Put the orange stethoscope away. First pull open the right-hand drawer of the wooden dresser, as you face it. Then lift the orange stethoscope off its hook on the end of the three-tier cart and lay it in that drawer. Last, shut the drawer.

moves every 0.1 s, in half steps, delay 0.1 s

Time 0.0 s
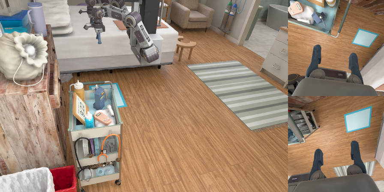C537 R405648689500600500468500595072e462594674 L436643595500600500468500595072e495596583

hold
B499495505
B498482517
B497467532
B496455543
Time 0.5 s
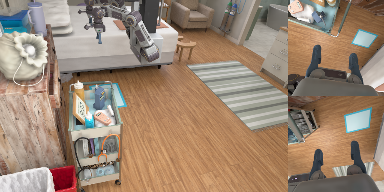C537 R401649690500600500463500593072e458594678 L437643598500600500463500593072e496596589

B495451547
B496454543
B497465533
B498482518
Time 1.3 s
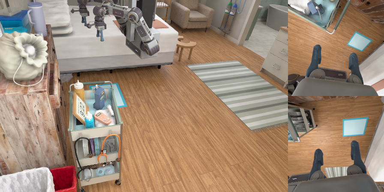C537 R388648693500600500451500587072e447594689 L437643606500600500451500587072e496596605

hold
hold
R500504500 L500504500
R500516500e500516500 L500516500e500516500
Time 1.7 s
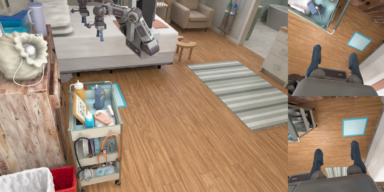C537 R388649693500600500451500587072e447594689 L437643607500600500451500587072e496596605

R500532500e500532500 L500532500e500532500
R500548500e499548498 L500550500e499546498
R500562500e499554492 L500562500e498552490
R500562500e499556492 L500562500e499554492
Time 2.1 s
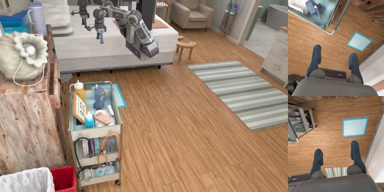C537 R388656693500600500451500587072e447601688 L437650607500600500451500587072e496602604

R500560500e499556494 L502560499e499554494
R500554500e500554500 L500554500e500554500
R500554500e500554500 L500554500e500554500
R500554500e500554500 L500552500e500554500
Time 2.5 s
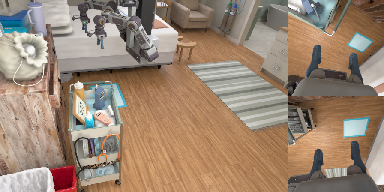C537 R388667693500600500451500587072e447610687 L437661607500600500451500587072e496611604

R500552500e501552502 L500552500e501552502
R500552500e501552502 L500550500e501552502
R500546500e502550505 L500546500e502552505
R500536500e503548512 L500536500e503550512
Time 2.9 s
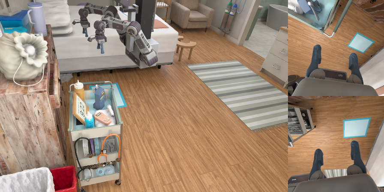C537 R388674693500600500451500587072e447619688 L437669607500600500451500587072e496620604

R500522500 L500522500
hold
R500502500
hold
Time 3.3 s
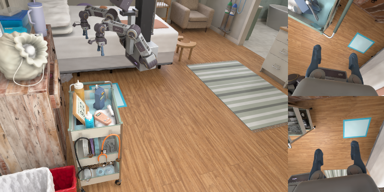C537 R388677693500600500451500587072e447623689 L437671607500600500451500587072e497624605

hold
R491508500495506502460
R478516499489512505460
R464528499479520507460
R453534499474524510460
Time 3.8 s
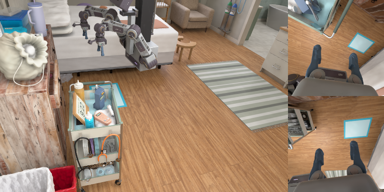C537 R386678693499600496454503589061e445623690 L437671606500600500451500587072e497624605

R447538500468528512460
R445540499467532515500
R445540499465534516500
R445540499465534516500
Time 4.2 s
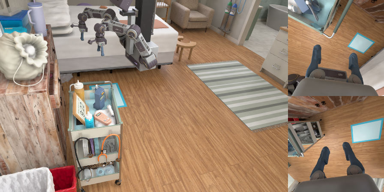C537 R378685693490597480469517594025e441625695 L437671607500600500451500587072e497624605

R445538501465534514500
R447536500465534514500
R447534500465534514500
R449534499465534516500
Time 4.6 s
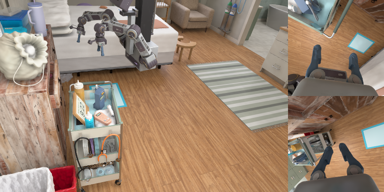C537 R369691693478590464485534593017e437628701 L437671607500600500451500587072e497624605

R447534500465534516500
R450534501465534516500
R450534501465534516500
R450532501465534516500
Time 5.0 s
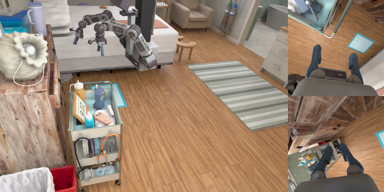C537 R360697692463580452499551586017e433631706 L437671607500600500451500587072e497624605

R450532501465534514500
R451532503463534515500
R449532503465534514500
R449532503465534516500
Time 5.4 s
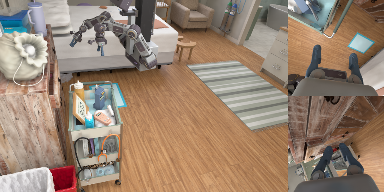C537 R351702692447566446510568573017e429637711 L437671607500600500451500587072e497624605

R449532503465534516500
R449532503465534516500
R450534505465534516500
R450534505465534514500
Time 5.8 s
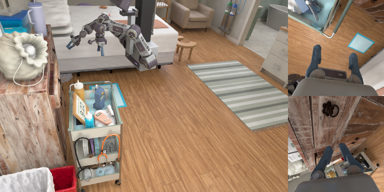C537 R343708693432550446517582555017e424644715 L437671607500600500451500587072e497624605

R447534504465534514500
R447536504465534514500
R445536505465534516500
R446538507465534516500
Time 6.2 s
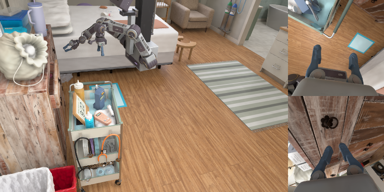C537 R334714693419534452519592534017e419654718 L437671607500600500451500587072e497624605

R446536507465534514500
R449536508466532513500
R457530506474526510500
R468524506480520509500
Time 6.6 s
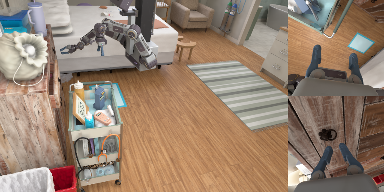C537 R325720694409519463516598512017e415667718 L437671607500600500451500587072e497624605

R479514503
hold
hold
hold
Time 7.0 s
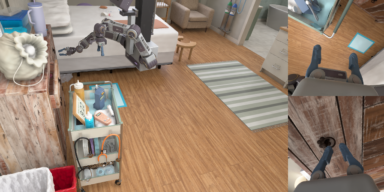C537 R321722695406514468513599505017e414671717 L437671607500600500451500587072e497624605

hold
R488502497
R474502492
R462504489
R457502489
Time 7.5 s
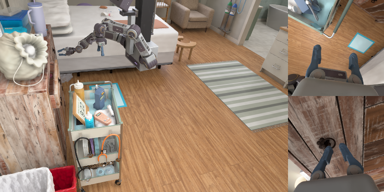C537 R319722694406514468513599505017e414674715 L437671607500600500451500587072e497624605

R457502489
R463502491
R475502494
hold
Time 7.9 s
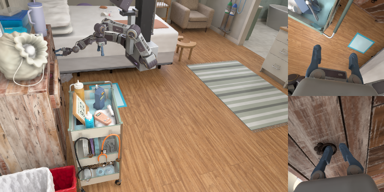C537 R312723692406514468513599505017e413680712 L437671607500600500451500587072e497624605

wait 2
R500500500
hold
R500500500500500500483
R500502500
hold
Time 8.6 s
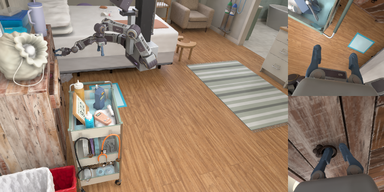C537 R311723692406514468513599505017e413681711 L437671607500600500451500587072e497624605

R500504500
hold
R501508502
R509504505
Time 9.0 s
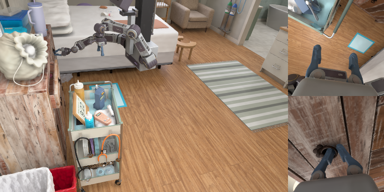C537 R311722692406513468513599505002e413681711 L436671606500600500451500587072e496624605

R522496510
R534486513
R540476515
R540470515
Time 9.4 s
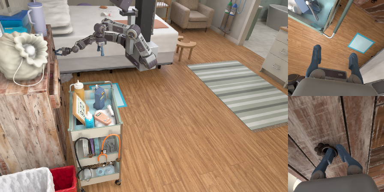C537 R314721693406514468513599505000e413675714 L436671606500600500451500587072e496624605

R540470515499500498500
R553478520500500496500
R576490527503500492500e525434535
R600502536504502489500e533428540
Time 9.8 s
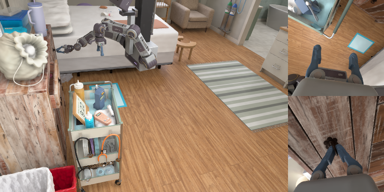C537 R320715694406515468514599505000e416664719 L436671606500600500451500587072e496624605

R613506541503502488500
R616508542503500488500
R617508541503500488500
R618508543503500488500
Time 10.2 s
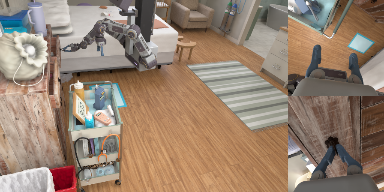C537 R337715700407521469520598507000e423653726 L436671606500600500451500587072e497624605

R621510544504500485500
R621510544504502485500
R621508544504502485500
R620508542504502485500e534464511
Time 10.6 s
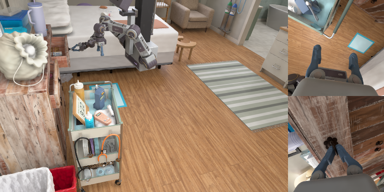C537 R355715706409528469527596509000e430645730 L436671606500600500451500587072e497624605

R620508542504500485500e522468495
R616508542503502488500e515476495
R610508540503502488500
R598506537504502489500
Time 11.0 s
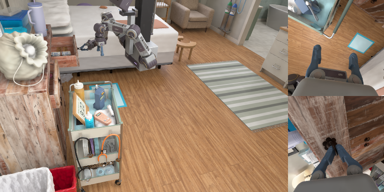C537 R375716713412536470534593512000e434640730 L436671606500600500451500587072e496624605

R582506531502502490500
R559506524501502493500e522492521
Re516496517
hold
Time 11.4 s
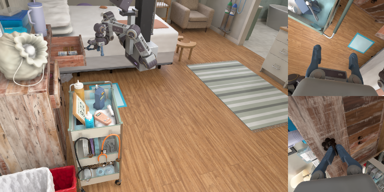C537 R385716716413539470537592513000e437639733 L436671606500600500451500587072e497624605

hold
hold
R512504508501500497540
R512504508501500497540
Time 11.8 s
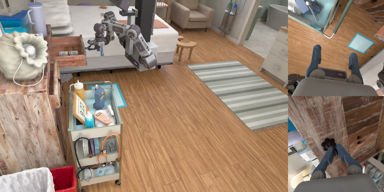C537 R385716716413539470537592513000e437639733 L436671606500600500451500587072e497624605

R510502507501502497540
R502500505500502500536
hold
R500500500500500500500
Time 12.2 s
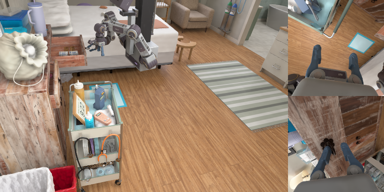C537 R387716718413541471538591513033e437639734 L437671607500600500451500587072e497624606

hold
hold
hold
hold
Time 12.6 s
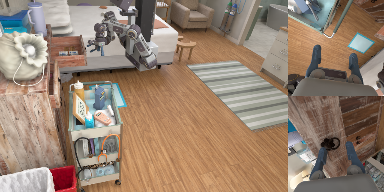C537 R387716718413541471539591513048e437639733 L437671607500600500451500587072e497624605

B500502499
B499507496
B498513491
B497520486
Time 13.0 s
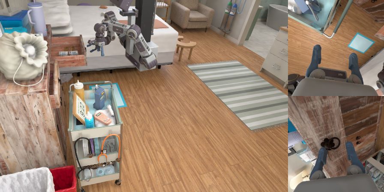C537 R388716717413541472539591513048e440639732 L437671606500600500452500588072e498624603

R501500497 B496527482
B495534478
B494540474
B494546470
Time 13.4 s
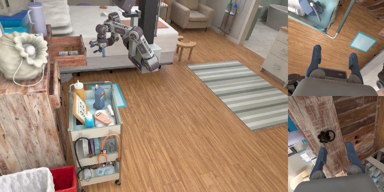C537 R400716714412541477539591511048e454639725 L442671600500600500457500590072e503624593

B494551467
B493555464
B492559461
B492563458
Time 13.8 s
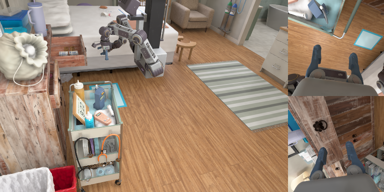C537 R420716707410541486540591506048e476639711 L450671589500600500467500594072e510624575

B492566456
B492569455
B492570455
B492570454
